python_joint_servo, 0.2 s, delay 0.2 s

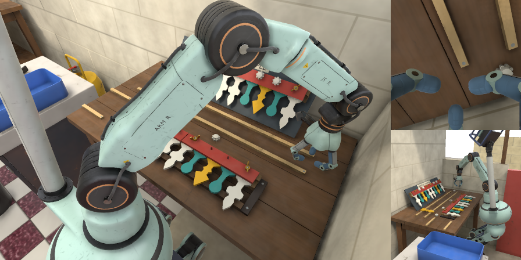R joints 39 31 86 8 56 10, 414 -347 91, -1 1 -100, 60 -80 -1, 35, tips 0 -28 133, 21 12 132, -21 12 133. Torso joints 184. Base. Camera -145 -326 676, 55 43 -71, 60 -80 -2
arm.servo_j([0.685, 0.549, 1.493, 0.148, 0.971, 0.170])
arm.gripper.move(0.035)
arm.move_thumb(0.000, -0.028, 0.133)
arm.move_index(0.021, 0.012, 0.132)
arm.move_middle(-0.021, 0.012, 0.133)
torso.move(0.184)
base.move(0.000, 0.000, 0.000)

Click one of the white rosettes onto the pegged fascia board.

arm.servo_j([0.660, 0.831, 1.057, 0.134, 1.114, 0.624])
arm.gripper.move(0.024)
arm.move_thumb(0.000, -0.021, 0.132)
arm.move_index(0.019, 0.010, 0.133)
arm.move_middle(-0.018, 0.010, 0.133)
